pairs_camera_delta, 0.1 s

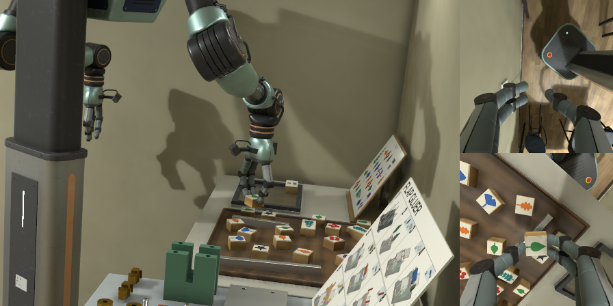R 63 103 1790, -9 97 22, -51 -23 83, 31, tips 0 -25 145, 12 23 146, -12 23 146. L -411 -55 2150, -9 97 21, -8 21 -97, 25, tips 0 22 145, 12 -21 146, -12 -21 146. Base. Camera 560, 9 -97 -21

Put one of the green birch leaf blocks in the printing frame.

R: position x=+16 y=-11 z=+39 rotation rx=-1.5 ry=+17.9 rz=+4.0 grip=-14 thumb thumb_x=+0 thumb_y=+10 thumb_z=-3 index index_x=+0 index_y=-8 index_z=-2 middle middle_x=+0 middle_y=-8 middle_z=-2 | L: position x=+0 y=+0 z=+0 rotation rx=-0.1 ry=+0.0 rz=+0.0 grip=+1 thumb thumb_x=+0 thumb_y=+1 thumb_z=-1 index index_x=+0 index_y=+0 index_z=+0 middle middle_x=+0 middle_y=+0 middle_z=+0 | base forward=+0 left=+0 turn_left=+0.0
